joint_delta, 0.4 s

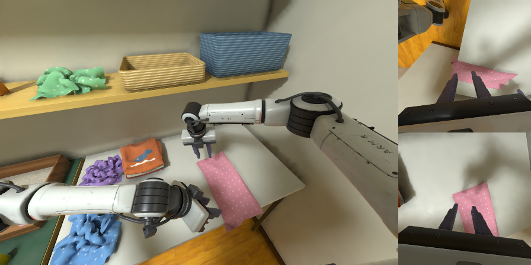R joints 89 18 -103 78 -100 84 77, 546 -125 897, 12 -20 -97, -26 -95 16, 42. L joints 69 23 -94 124 -129 59 -133, 320 -95 901, 14 -55 -82, 86 48 -18, 43. Torso joints 399. Base. Head -12 40. Camera 153 -18 1378, 75 -16 -64, -21 -98 0

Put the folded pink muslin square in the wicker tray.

R497542511521515502550500 L484490544464555533612500 B500500500
